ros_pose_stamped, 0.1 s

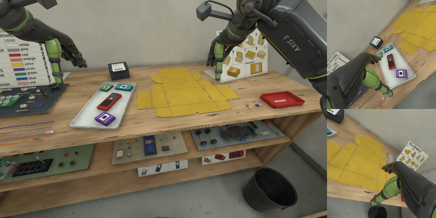R 544 -151 219, 0 0 -100, 100 0 0, 96, tips 15 -12 123, 21 106 124, 4 106 125, -13 107 122, -28 104 102. L 451 293 244, 0 0 -100, -100 0 0, 96, tips 15 12 123, 21 -106 124, 4 -106 125, -13 -107 122, -28 -104 102. Base. Head 3 41. Camera 105 5 408, 76 3 -65, 5 -100 0
right_pose: {position: {x: 0.5444, y: -0.1515, z: 0.2189}, orientation: {x: 0.707, y: 0.707, z: -0.001, w: 0.000}}
right_gripper: {position: 0.0960}
right_thumb: {thumb_x: 0.0149, thumb_y: -0.0119, thumb_z: 0.1231}
right_index: {index_x: 0.0211, index_y: 0.1056, index_z: 0.1242}
right_middle: {middle_x: 0.0039, middle_y: 0.1062, middle_z: 0.1253}
right_ring: {ring_x: -0.0126, ring_y: 0.1067, ring_z: 0.1216}
right_little: {little_x: -0.0282, little_y: 0.1043, little_z: 0.1022}
left_pose: {position: {x: 0.4514, y: 0.2934, z: 0.2435}, orientation: {x: 0.707, y: -0.707, z: 0.000, w: 0.001}}
left_gripper: {position: 0.0960}
left_thumb: {thumb_x: 0.0150, thumb_y: 0.0120, thumb_z: 0.1231}
left_index: {index_x: 0.0211, index_y: -0.1057, index_z: 0.1242}
left_middle: {middle_x: 0.0040, middle_y: -0.1062, middle_z: 0.1253}
left_ring: {ring_x: -0.0126, ring_y: -0.1069, ring_z: 0.1215}
left_little: {little_x: -0.0282, little_y: -0.1044, little_z: 0.1022}
base: {forward: 0.0000, left: 0.0000, turn_left: 0.000}
head: {pan: 0.047, tilt: 0.712}

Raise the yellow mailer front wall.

right_pose: {position: {x: 0.5456, y: -0.1514, z: 0.2181}, orientation: {x: 0.707, y: 0.707, z: -0.001, w: -0.001}}
left_pose: {position: {x: 0.4527, y: 0.2934, z: 0.2429}, orientation: {x: 0.707, y: -0.707, z: -0.001, w: 0.001}}
base: {forward: 0.0249, left: -0.0554, turn_left: 0.050}
